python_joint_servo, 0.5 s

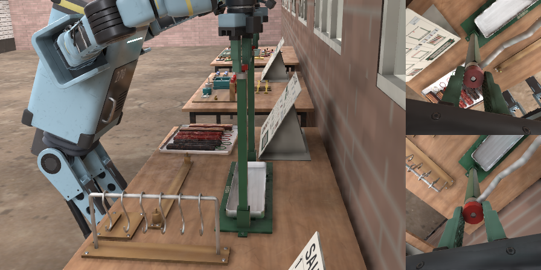R joints 136 54 -97 71 99 -106 -130, 546 -442 427, 0 0 -100, 54 84 0, 27. L joints 134 5 -92 63 108 -100 8, 546 12 429, 1 1 -100, -77 -63 -1, 27. Torso joints 441. Base. Camera 617 -1490 576, -15 95 -29, 99 15 -4
right.servo_j([2.381, 0.934, -1.685, 1.231, 1.732, -1.857, -2.266])
right.gripper.move(0.027)
left.servo_j([2.335, 0.093, -1.600, 1.097, 1.888, -1.746, 0.138])
left.gripper.move(0.027)
torso.move(0.441)
base.move(0.000, 0.000, 0.000)

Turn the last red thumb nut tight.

right.servo_j([2.374, 0.929, -1.688, 1.219, 1.736, -1.858, -1.185])
right.gripper.move(0.000)
left.servo_j([2.274, 0.092, -1.504, 1.095, 1.802, -1.802, -0.933])
left.gripper.move(0.000)
torso.move(0.443)
